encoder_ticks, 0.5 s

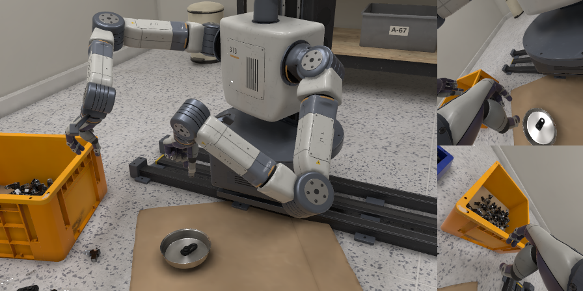R joints 103 24 -114 89 -102 103 -63, 568 -201 301, -23 -13 -96, 49 -87 0, 45, tips 15 17 124, 24 77 125, 6 77 125, -10 40 66, -21 39 60. L joints 42 29 -36 115 87 -99 -41, 403 71 298, -1 -2 -100, 31 95 -2, 21, tips 15 -21 125, 15 -72 125, 6 -43 74, -10 -40 66, -21 -39 60. Torso joints 28. Base. Camera 932 882 885, -54 -69 -48, -78 63 -3
3215,2323,750,3062,886,3220,1337,45,15,17,124,24,77,125,6,77,125,-10,40,66,-21,39,60,2524,2376,1644,3361,3033,923,1584,21,15,-21,125,15,-72,125,6,-43,74,-10,-40,66,-21,-39,60,28,0,0,2048

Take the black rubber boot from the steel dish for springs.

3216,2324,750,3065,885,3219,1339,45,15,17,124,24,76,125,6,77,125,-10,41,66,-21,39,60,2525,2375,1643,3361,3033,922,1584,21,14,-21,125,15,-72,126,6,-43,75,-10,-40,67,-21,-39,60,28,34,-74,2208
